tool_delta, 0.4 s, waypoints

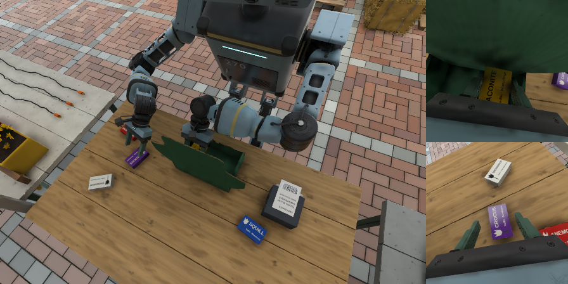R -386 747 398, -42 77 -49, -76 0 65, 76. L -121 706 333, -27 81 -52, -88 1 47, 55. Base. Camera 828, -5 87 49, 100 6 0

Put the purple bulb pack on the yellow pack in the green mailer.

R490502533 L479502532501500499496 B500500500
